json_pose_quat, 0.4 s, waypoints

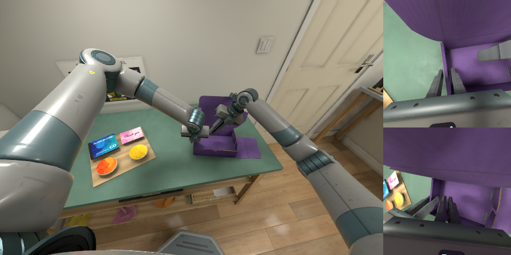R 648 -26 110, 5 45 -89, 6 -89 -44, 6. L 612 65 52, 35 3 -94, 7 -100 0, 26. Base. Head 9 46. Camera 136 11 657, 69 10 -72, 15 -99 0
{"right": {"position": [0.648, -0.026, 0.110], "rotation": [0.229, -0.972, -0.024, -0.032], "gripper": 0.006}, "left": {"position": [0.612, 0.065, 0.052], "rotation": [0.009, -0.984, -0.035, -0.176], "gripper": 0.026}, "base": [0.000, 0.000, 0.000], "head": [0.150, 0.800]}

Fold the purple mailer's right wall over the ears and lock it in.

{"right": {"position": [0.641, -0.131, 0.108], "rotation": [0.136, -0.990, -0.031, -0.016], "gripper": 0.019}, "left": {"position": [0.625, 0.051, 0.100], "rotation": [0.003, -0.998, -0.036, -0.053], "gripper": 0.032}, "head": [0.148, 0.800]}
